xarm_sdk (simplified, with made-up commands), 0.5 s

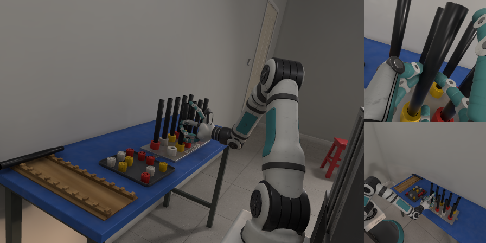R 551 -408 141, 100 -1 -4, -3 -82 -58, 66, tips 0 -18 145, 97 -32 140, 15 15 148, -50 68 147, -15 -7 146. Base. Camera 46 652 475, 42 -87 -26, -87 -47 17
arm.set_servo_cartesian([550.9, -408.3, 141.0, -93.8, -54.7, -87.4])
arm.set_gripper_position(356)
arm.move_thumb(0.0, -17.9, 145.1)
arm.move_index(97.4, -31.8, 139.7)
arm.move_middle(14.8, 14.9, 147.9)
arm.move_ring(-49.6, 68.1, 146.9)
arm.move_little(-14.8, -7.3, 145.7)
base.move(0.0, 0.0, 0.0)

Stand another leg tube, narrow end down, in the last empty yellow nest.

arm.set_servo_cartesian([551.3, -408.2, 138.5, -94.3, -54.6, -87.0])
arm.set_gripper_position(430)
arm.move_thumb(0.0, -28.3, 145.3)
arm.move_index(97.5, -31.9, 139.7)
arm.move_middle(19.6, 22.0, 147.3)
arm.move_ring(-49.8, 67.9, 146.5)
arm.move_little(-26.6, -10.5, 145.3)
base.move(0.2, 0.0, 0.0)
